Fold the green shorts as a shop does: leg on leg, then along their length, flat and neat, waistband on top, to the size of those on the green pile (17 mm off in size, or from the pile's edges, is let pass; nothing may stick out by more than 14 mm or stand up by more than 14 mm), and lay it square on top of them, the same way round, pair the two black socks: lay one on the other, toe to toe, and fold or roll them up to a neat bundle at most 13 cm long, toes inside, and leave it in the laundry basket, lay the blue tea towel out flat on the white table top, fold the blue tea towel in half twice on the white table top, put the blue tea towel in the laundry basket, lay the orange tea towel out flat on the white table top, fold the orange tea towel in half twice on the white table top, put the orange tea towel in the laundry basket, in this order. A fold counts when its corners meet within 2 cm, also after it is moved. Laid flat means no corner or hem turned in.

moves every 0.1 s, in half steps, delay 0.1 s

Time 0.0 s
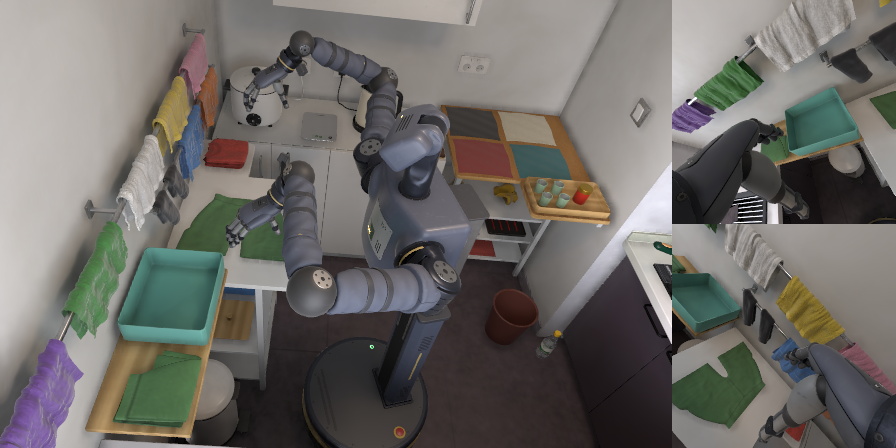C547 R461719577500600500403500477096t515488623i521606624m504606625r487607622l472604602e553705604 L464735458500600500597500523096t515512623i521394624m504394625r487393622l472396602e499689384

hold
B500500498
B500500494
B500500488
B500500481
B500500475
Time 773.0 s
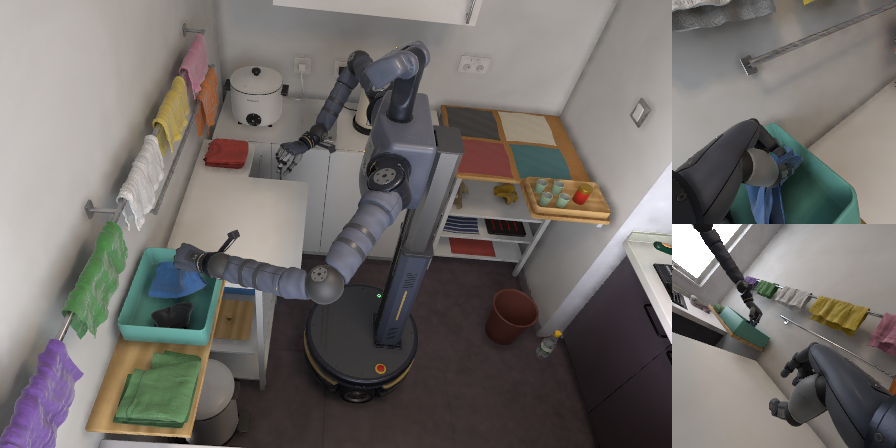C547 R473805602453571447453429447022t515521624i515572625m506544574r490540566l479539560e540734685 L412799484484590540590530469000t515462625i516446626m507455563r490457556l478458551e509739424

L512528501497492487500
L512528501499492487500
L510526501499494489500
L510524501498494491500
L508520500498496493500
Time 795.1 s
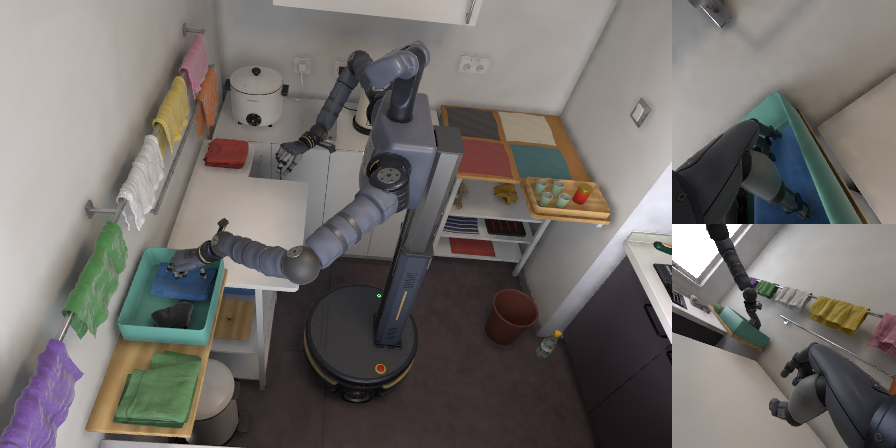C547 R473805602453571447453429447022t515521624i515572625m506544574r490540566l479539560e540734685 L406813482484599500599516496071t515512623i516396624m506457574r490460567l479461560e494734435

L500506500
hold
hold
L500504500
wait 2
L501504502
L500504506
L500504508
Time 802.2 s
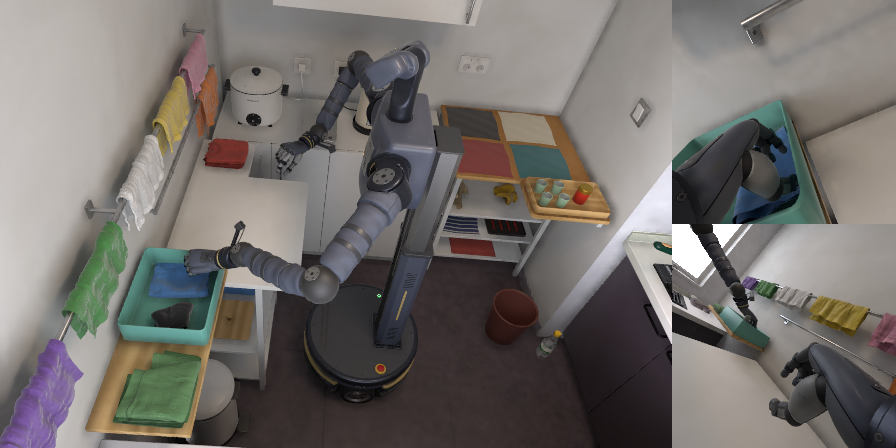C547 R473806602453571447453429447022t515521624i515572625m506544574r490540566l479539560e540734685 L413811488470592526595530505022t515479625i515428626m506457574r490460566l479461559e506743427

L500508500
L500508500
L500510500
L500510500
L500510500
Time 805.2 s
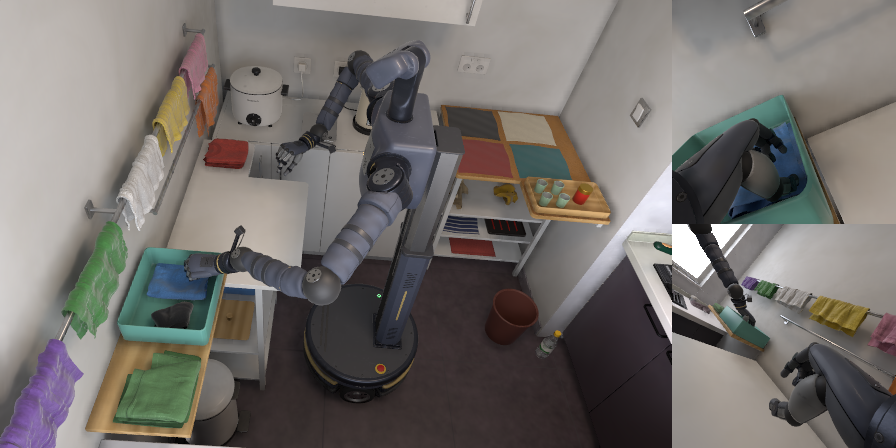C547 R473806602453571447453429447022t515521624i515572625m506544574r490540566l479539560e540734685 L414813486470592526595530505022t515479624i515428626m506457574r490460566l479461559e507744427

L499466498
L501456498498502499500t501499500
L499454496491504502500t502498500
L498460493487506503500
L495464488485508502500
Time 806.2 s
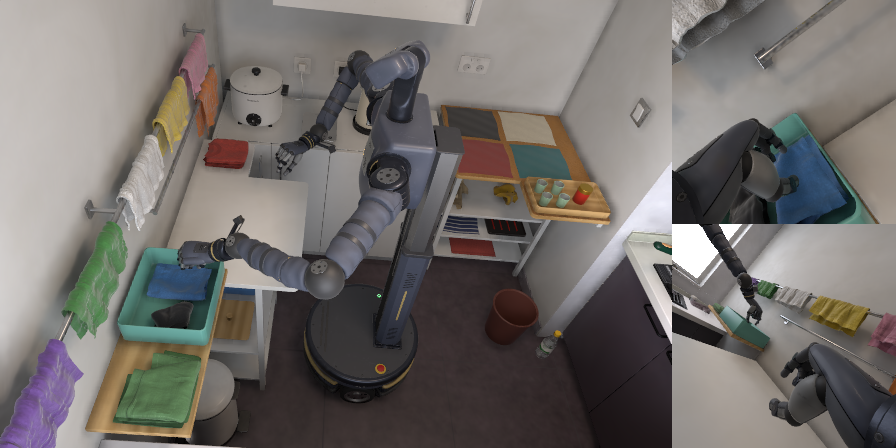C547 R473805602453571447453429447022t515521624i515572625m506544574r490540566l479539560e540734685 L412795479469594511594532490022t515479625i515428626m506457574r490460566l479461560e509732423

L499464473491510504500
L502462471495512505500
L505460468498512506500
L509460469500512506500
L507466475501510504500
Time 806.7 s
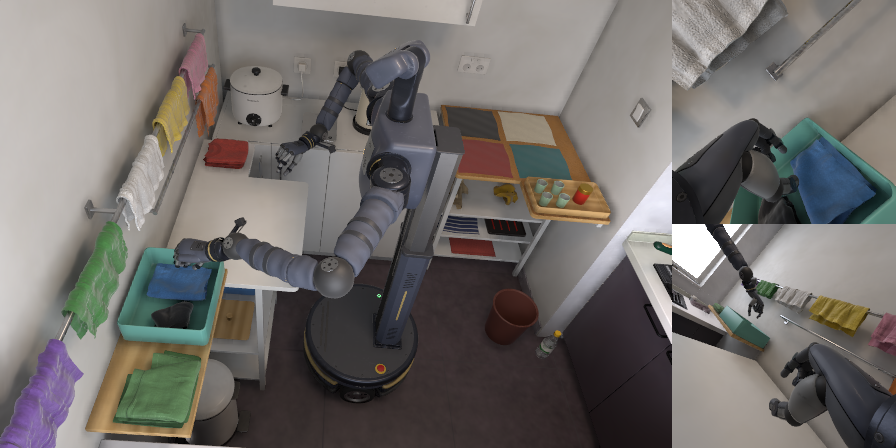C547 R473806602453571447453429447022t515521624i515572625m506544574r490540566l479539560e540734685 L412785472465593508591535479022t515479625i515428626m506457574r490460566l479461560e513725420

L505476481501506502500
L503486490501504502500
hold
L500500500500500500500
hold
L499500502
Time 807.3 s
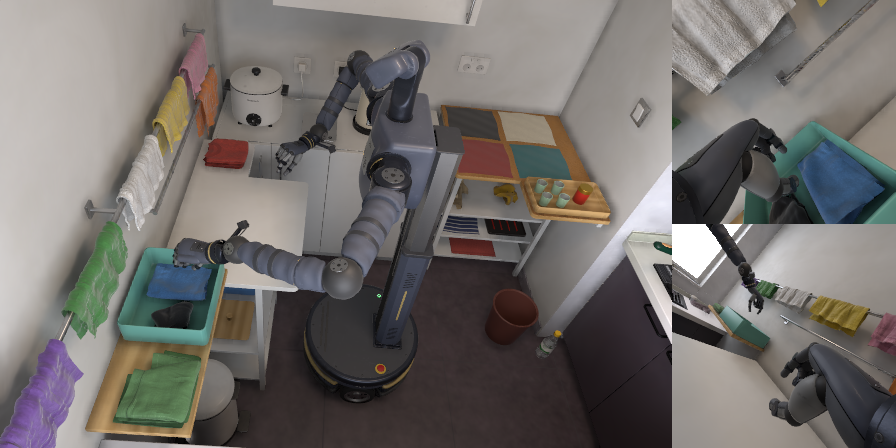C547 R473806602453571447453429447022t515521624i515572625m506544574r490540566l479539560e540734685 L413781468464593510589538475022t515479625i515428626m506457574r490460566l479461560e518723417

R496498505501504496500 L502500509504498499500
R491496510503508490500 L503500518506496500500
R486494515504514485500 L507498529510494501500
R482492520505518481500 L510498540515492500500
R481490524506518479500 L510498546516490500500
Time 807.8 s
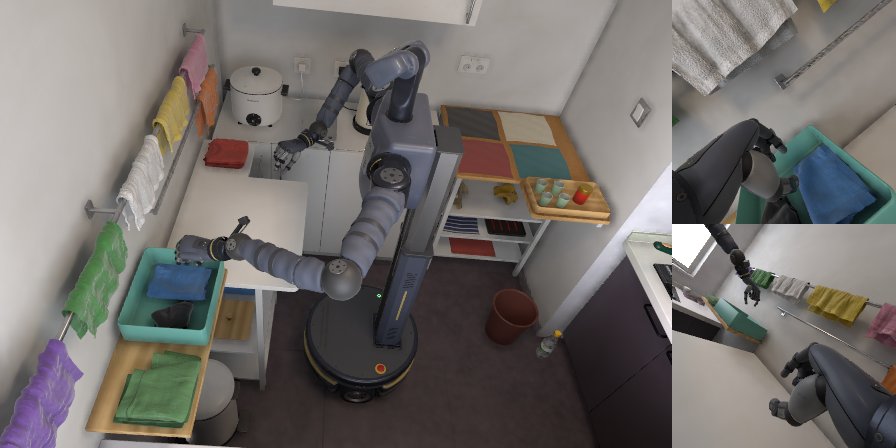C547 R470805605455576453443435449022t515521624i515572625m506544574r490540566l479539560e542733686 L414780473463592515590539480022t515479625i515428626m506457574r490460566l479461560e518724418

R478490527506520477500 L511498551518490501500
R476490527506520477500 L511498551518490501500
R479492525506520477500 L511500551519490499500
R479492523504518478500 L510500548517490498500e483512510
R479492523503518480500 L510500546515490500500
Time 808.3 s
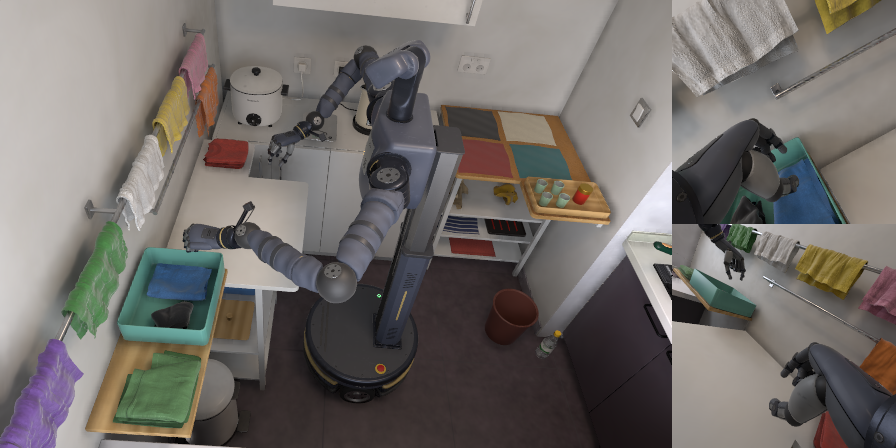C547 R465803612465587464423452458022t515521624i515572625m506544574r490540566l479539560e546729687 L417780487462589526591541495022t515479625i515428626m506457574r490460566l479461560e515729419

R478492527503518480500 L510500548515490500500
R477492531500518479500 L512502555518490501500
R474492532494518478500 L513502560520490501500
R471492536488518476500 L514502562523488500500
R469492537486516477500 L513504564523486500500e470528525
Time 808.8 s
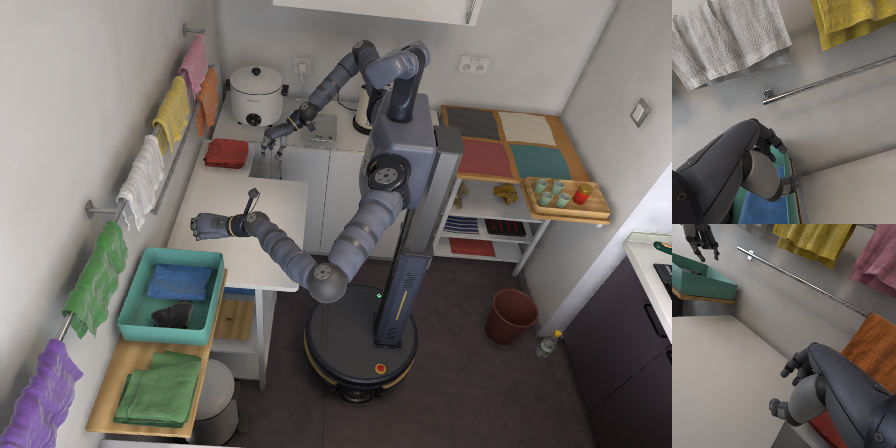C547 R459801619477592467410468472022t515521624i515572625m506544574r490540566l479539560e544724687 L419780502458583536591541511022t515479625i515428626m506457574r490460566l479461560e510735423

R468492539486518477500e475468493 L512504568523486500500
R473492536487516480500e481472495 L512504561519488499500
R480494526490512485500e487482496 L511504544515492500500
R487494517492508490500e494490498 L509502529510494501500
R490496514494506490500e496494499 L506502522508496500500
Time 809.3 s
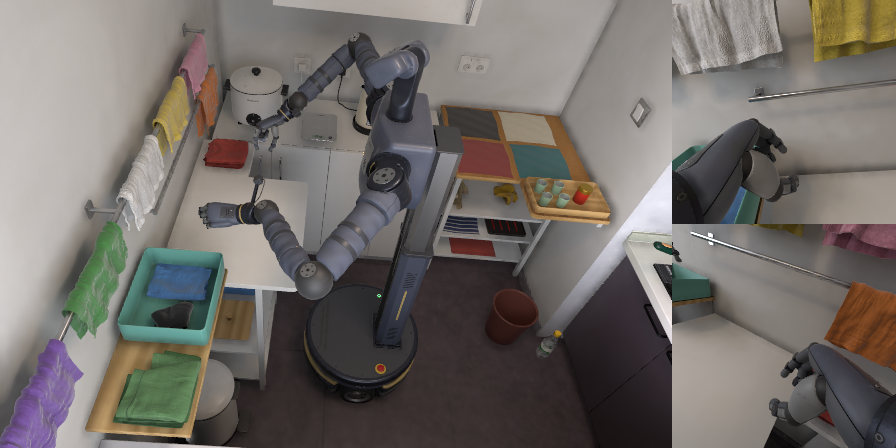C547 R453799628488590459403482487022t515521624i515572625m506544574r490540566l479539560e539717686 L422781517454576546589538527022t515479625i515428626m506457574r490460566l479461560e503743430

R490496512496506491500e496496499 L506502524508496500500
R488496513494508492500e498496499 L505504526508494500500
R486496519489508493500e501506498 L506504533510494501500
R483496522487510494500e511518505 L508504538513494499500
R483494524485510496500e515532506 L510504540515492500500
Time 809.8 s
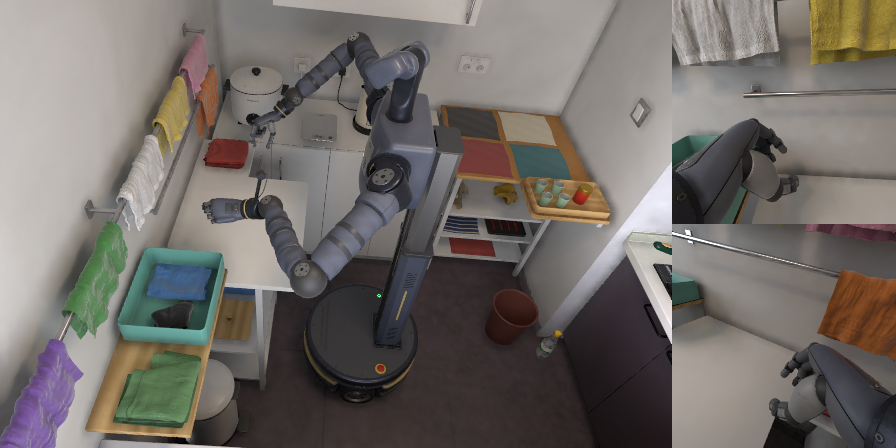C547 R450798631492589455401488494022t515521624i515572625m506544574r490540566l479539560e537716685 L423781523451572549587536534022t515479625i515428626m506457574r490460566l479461560e499747434

R482494528482512497500 L511504549516490500500
R478494533478516496500 L513510560518488501500
R475494539474518497500 L513512566520488501500
R474494541472518496500 L513514566523488500500
R475492539472518496500 L515514566523488500500e485546562
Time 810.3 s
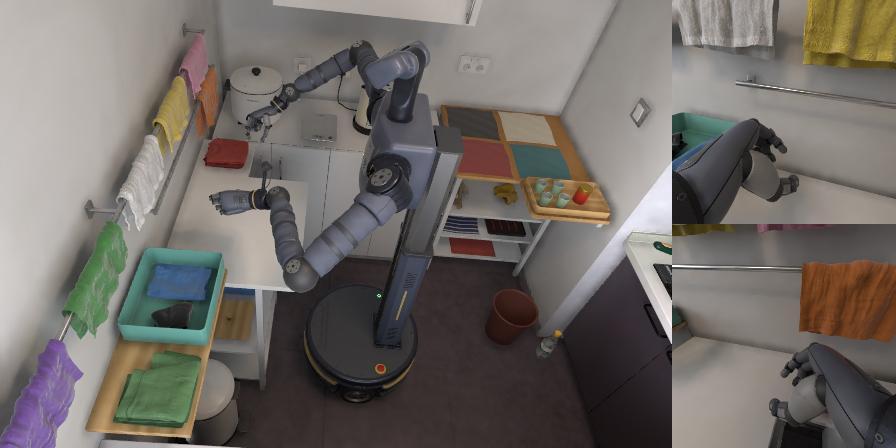C547 R443796640488578439401493510022t515521624i515572625m506544574r490540566l479539560e541724686 L426783540446562556583528549022t515479625i515428626m506457574r490460566l479461560e495758446

R475490537474518497500 L515514564523486500500e488544567
R477492531477518500500 L515512560521488500500e493542564
R480494528478518504500 L512512553518490501500e496536559
R482496526479516507500 L511510551516490500500
R484496527481516507500 L511510549516490500500
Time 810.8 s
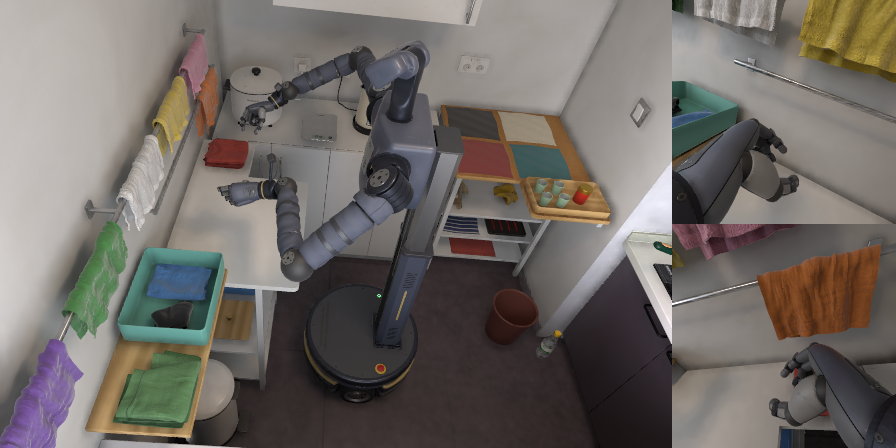C547 R437794648477562425404497527022t515521624i515572625m506544574r490540566l479539560e542730686 L429786556439551561577518562022t515479625i515428626m506457574r490460566l479461560e492770462

R482496526481518507500 L511510549516490500500
R482496528479518507500 L511512551516490500500e505526557
R481494530478520506500 L512512555518490501500e506524562
R479494530477520508500 L512514555518490501500e510526563
R482496528479520509500 L513514551519490499500e512524561
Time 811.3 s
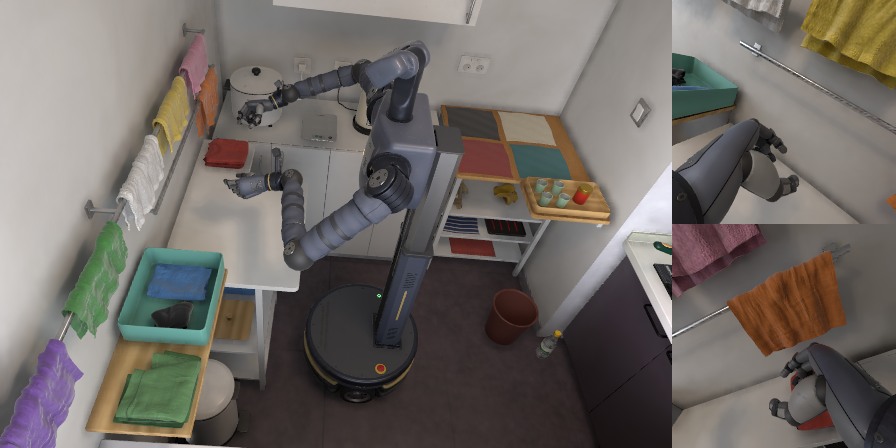C547 R431792655461546420410498543022t515521624i515572625m506544574r490540566l479539560e546742684 L432789570433541562570507571022t515479625i515428626m506457574r490460566l479461560e493778478

R485496523482516505500 L509510542515492500500
R489496516486512505500 L507506529510494501500
R493496509493508504500 L504504516506496500500
R498498501
R499498498500500500500
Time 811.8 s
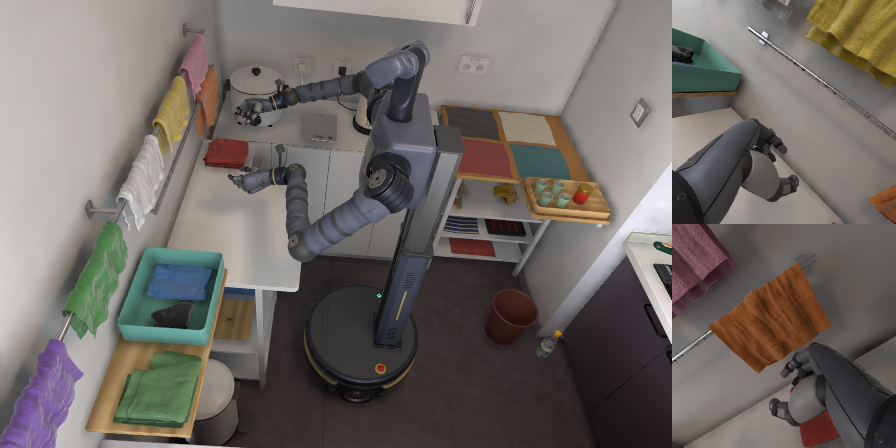C547 R428791660450534420415500553022t515521624i515572625m506544574r490540566l479539560e548752682 L433791579429534562566500575022t515479625i515428626m506457574r490460566l479461560e496782490

hold
hold
hold
B502500492
B505500476
R501500502 L499500502 B508500457
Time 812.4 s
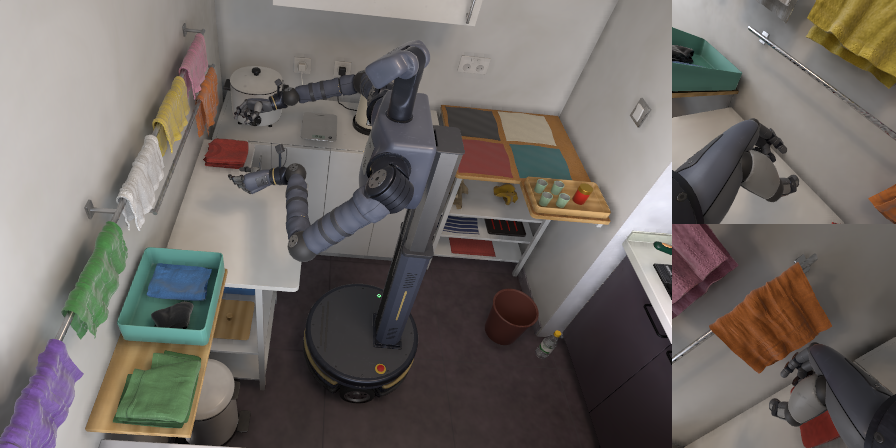C547 R428791661450534421415500553022t515521624i515572625m506544574r490540566l479539560e549752682 L433791579430534562566500575022t515479625i515428626m506457574r490460566l479461560e495782491

B510499445
L500500506 B510499442
B509499448
B507500461
B504500480
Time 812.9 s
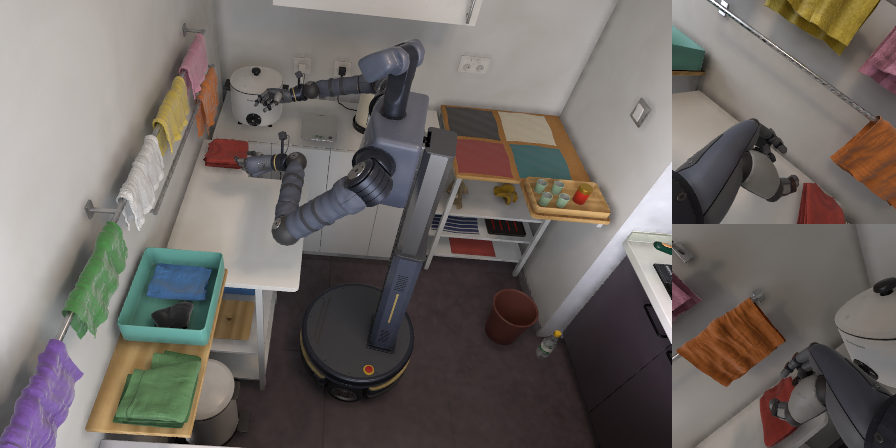C547 R447791687436534431427500568022t515521624i515572625m506544574r490540566l479539560e569752684 L437791606443535574579500561022t515479625i515428626m506457574r490460566l479461560e481782507

L500500494
R497498495 L498500493
hold
hold
R500502500
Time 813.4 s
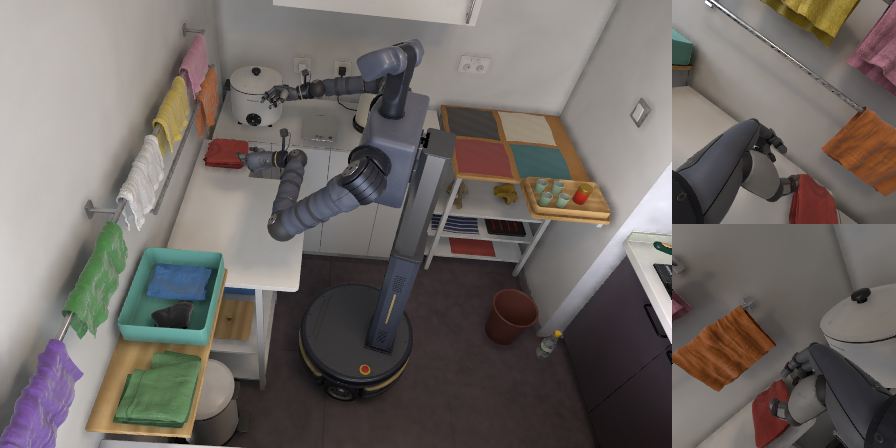C547 R451790690434534433429500571022t515521624i515572625m506544574r490540566l479539560e573752684 L438791609445534576581500559022t515479625i515428626m506457574r490460566l479461560e479782510

hold
hold
hold
hold
hold
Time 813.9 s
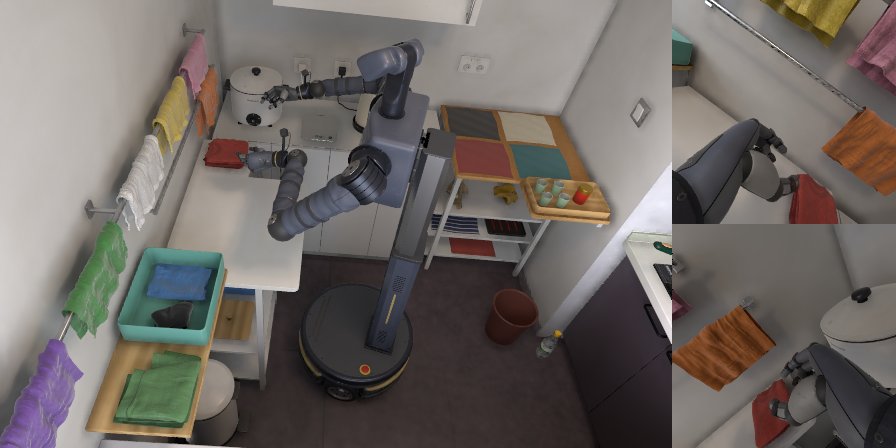C547 R450791690434534433429500571022t515521624i515572625m506544574r490540566l479539560e572752684 L438791609445534576581500559022t515479625i515428626m506457574r490460566l479461560e479782509

R500498500e501504502 L500498500e498506501
Re503504505 Le496512501
Re505504505 Le493516502
Re504506507 Le493518502
Re504506507 Le493522504
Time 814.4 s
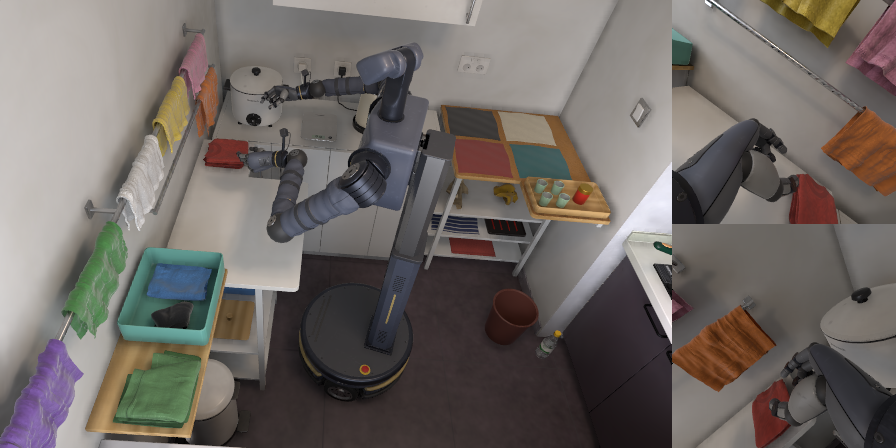C547 R450791690434534433429500571022t515521624i515572625m506544574r490540566l479539560e573753685 L438791609445535576581500558022t515479625i515428626m506457574r490460566l479461560e478784510

Re506506508 Le490524506
Re506508508 Le490526506
Re506510508 Le490528506
Re506510508 Le490530508
Re506510508 Le489530509
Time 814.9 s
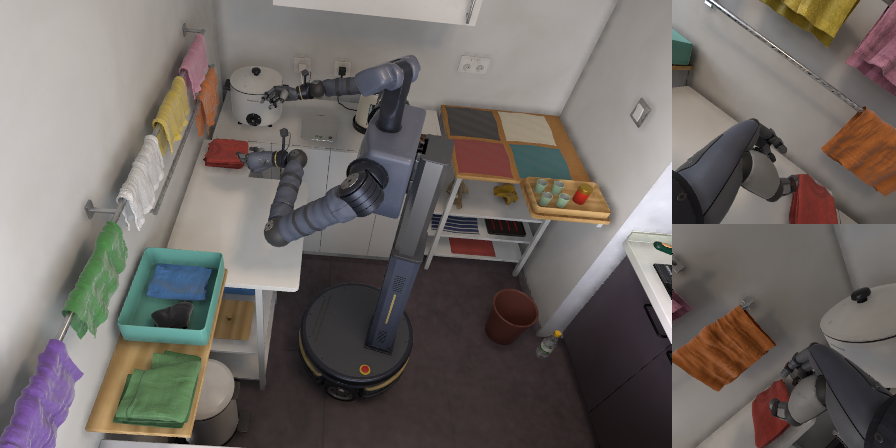C547 R450791690434534433429500571022t515521624i515572625m506544574r490540566l479539560e574755687 L438791610445534576581500558022t515479625i515428626m506457574r490460566l479461560e476791511

Re505510505 Le489530509
Re505512505 Le489528509
Re505514504 Le489528509
Re505516504 Le491528510
Re505516504 Le490526512
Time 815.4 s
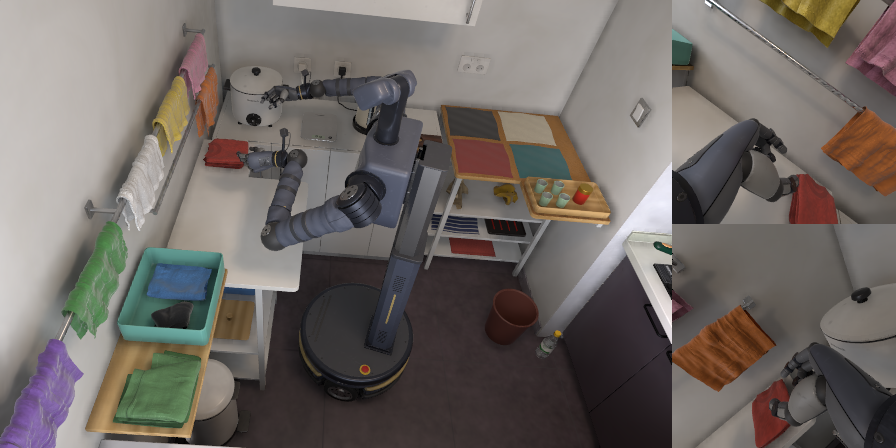C547 R450791690434534433429500571022t515521624i515572625m506544574r490540566l479539560e576758689 L438791609445535576581500559022t515479625i515428626m506457574r490460566l479461560e473799513

Re505518504 Le490526512
Re504518501 Le490524512
Re504518501 Le491520510
R500500500e504516501 Le494516507
Re502512501 L501502498e496514505
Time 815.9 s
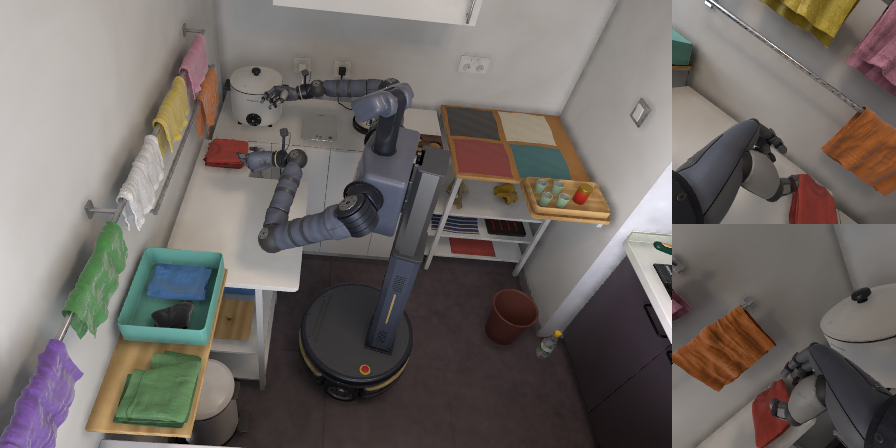C547 R450791690434534433429500571022t515521624i515572625m506544574r490540566l479539560e577763689 L438791610445534576581500558022t515479625i515428626m506457574r490460566l479461560e470805516

Le497510503
L500502500
hold
hold
R501502498
hold
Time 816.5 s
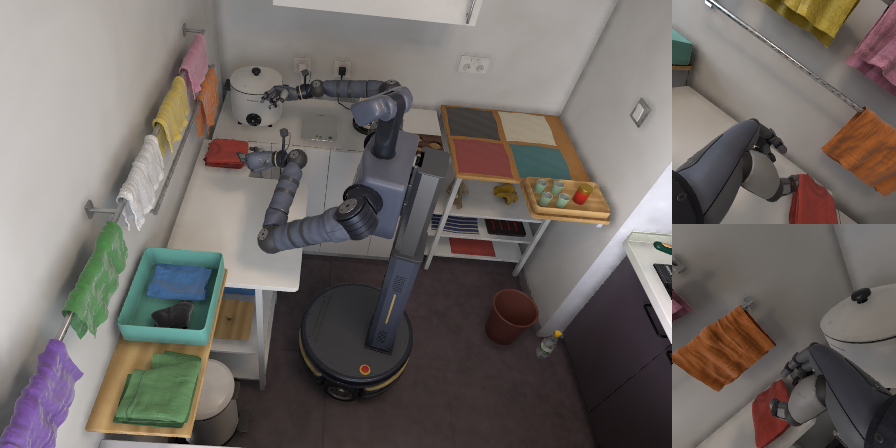C547 R450791690434534433429500571022t515521624i515572625m506544574r490540566l479539560e577765690 L438791610445534576581500558022t515479625i515428626m506457574r490460566l479461560e469807517

hold
R488500505 L492502506
R475502510 L482502514
R458506515 L471502521
R449506521 L463504527
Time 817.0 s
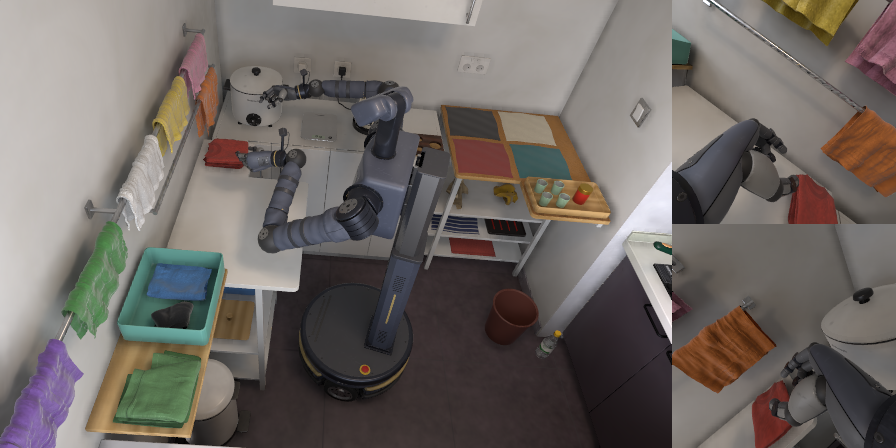C547 R448791691434534433429500570022t515521624i515572625m506544574r490540566l479539560e575767690 L436791611445534576581500559022t515479625i515428626m506457574r490460566l479461560e469807518

R442504523 L459506530
R439504525 L458506532e492484521
R437506524 L458504532e492482523
R437506524 L456506533e496484524
R437506524 L456506533e497482524
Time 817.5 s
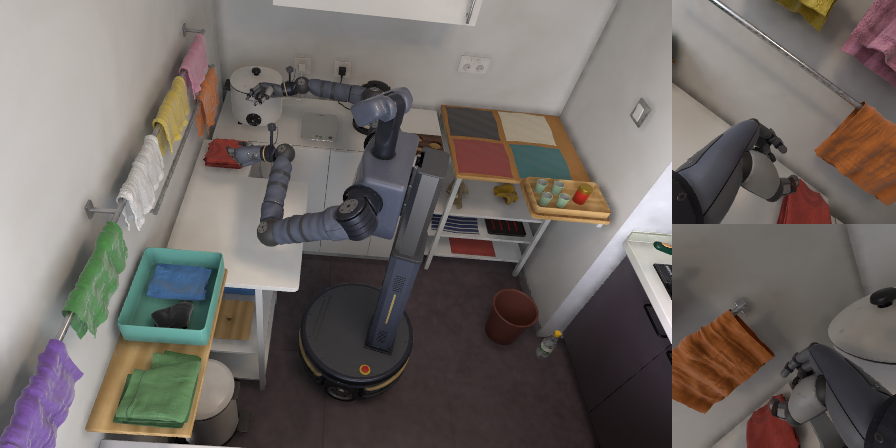C547 R433792697434534433429500570022t515521624i515572625m506544574r490540566l479539560e558776689 L425792619445534576581500559022t515479625i515428626m506457574r490460566l479461560e468804523

R439506525 L458506532e492472523
R442504523 L460504531e486462521
R444504522 L463504529e484458520
R456504517 L469504523e487466517
R470502512 L477502514e492476512
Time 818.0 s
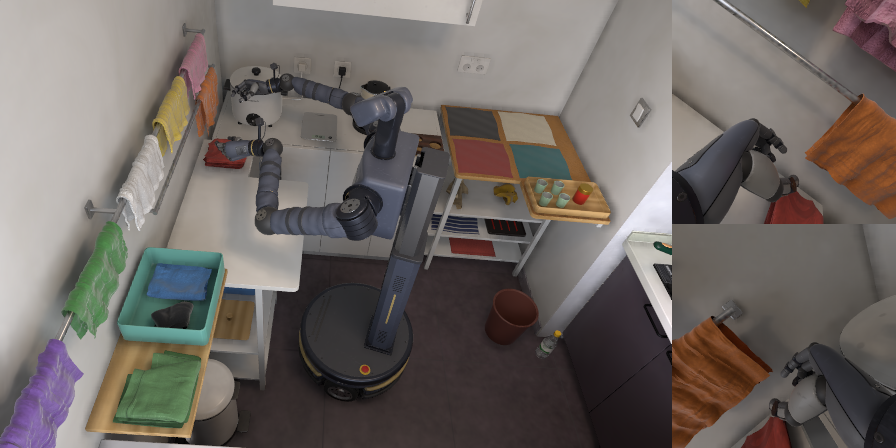C547 R417794703434534433429500570022t515521624i515572625m506544574r490540566l479539560e537780683 L414794628445534576581500559022t515479625i515428626m506457574r490460566l479461560e466796529

R486500506 L490500508e496486507
R496498501
hold
hold
hold
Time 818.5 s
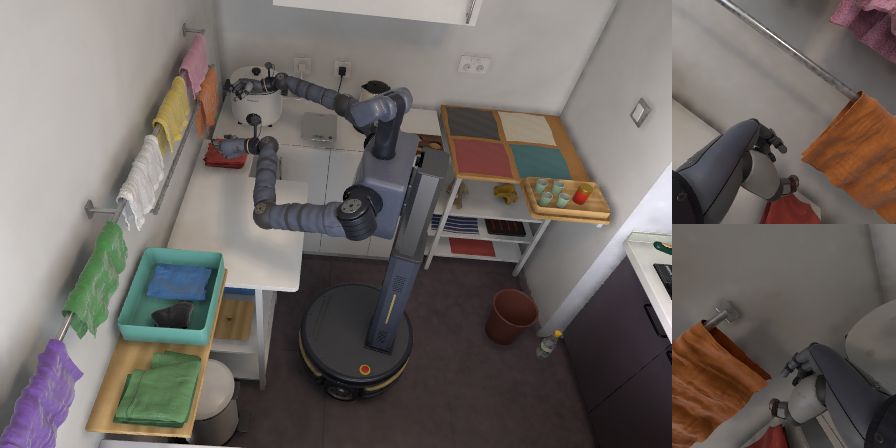C547 R412794705434534433429500570022t515521624i515572625m506544574r490540566l479539560e531779681 L411794630445534576581500558022t515479625i515428626m506457574r490460566l479461560e465792530

R496502499 L496500501
R492502498 L493500504e495486505
R488502497 L488500507e492478506
R485502494 L483502510e495480509
R481502493 L482502512e497480512
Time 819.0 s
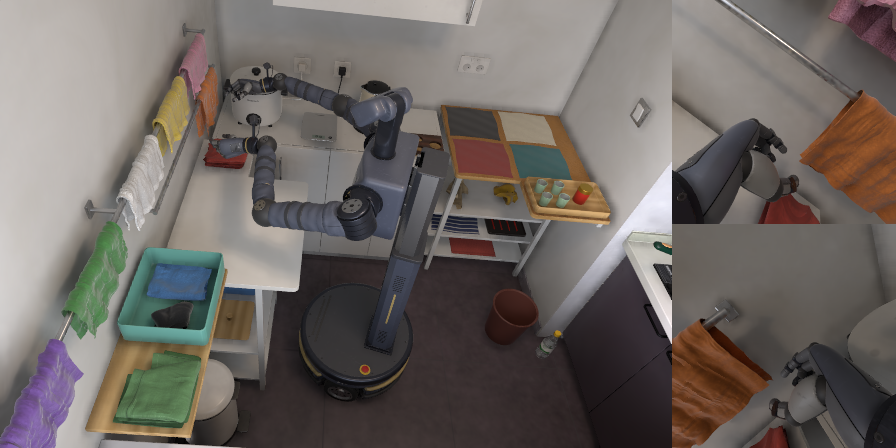C547 R410795705434534433429500571022t515521624i515572625m506544574r490540566l479539560e529780680 L409794631445534576581500559022t515479625i515428626m506457574r490460566l479461560e464790531

R482502491 L482500512e498482514
R482504491 L482500512500498500500e498478514
R480504490 L482502512e500478515
R479502492 L482500512e500480515
R480500490 L482502512e502482517
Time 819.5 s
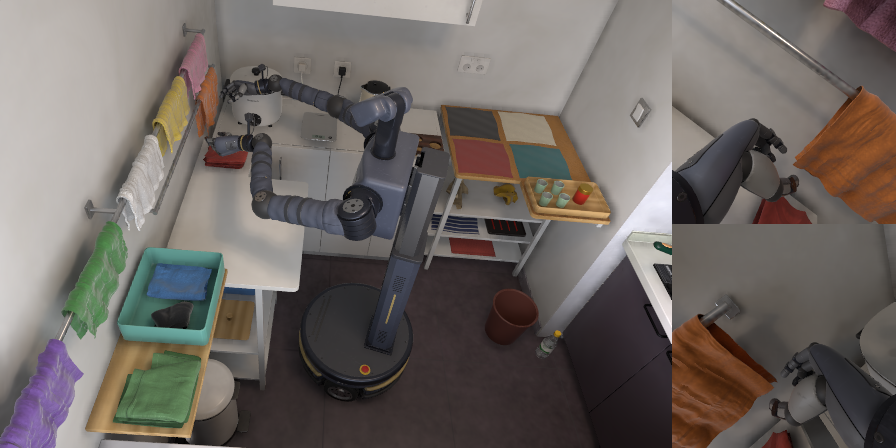C547 R406796703434534433429500571022t515521624i515572625m506544574r490540566l479539560e524779677 L404795634444534576581500559022t515479625i515428626m506457574r490460566l479461560e463785535

R480502490 L482500514e503482519
R478502490 L480500513e503480518
R480500488 L482502512
R485500486 L488500513
R492500485 L493500517
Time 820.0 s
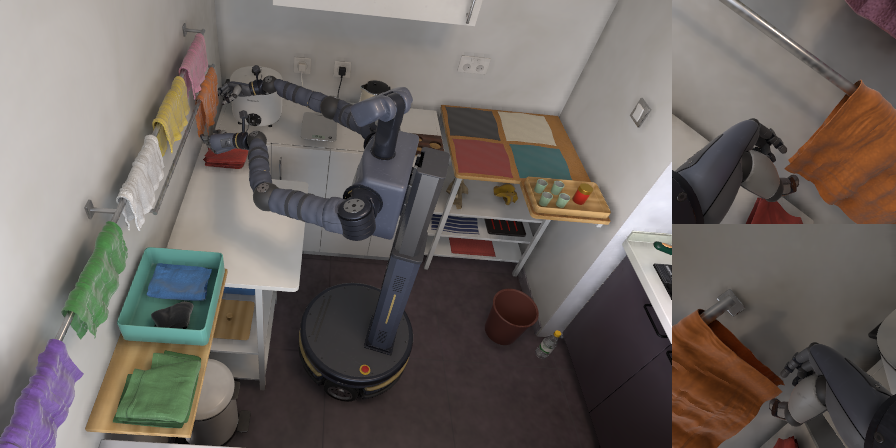C547 R400796700434534433429500570022t515521624i515572625m506544574r490540566l479539560e517778673 L398795638444534576581500559022t515479625i515428626m506457574r490460566l479461560e464780539

R495500482 L499500520
R497500481 L500500521
R500502479 L500500521
R499500481 L500500516
R500500485 L501500513
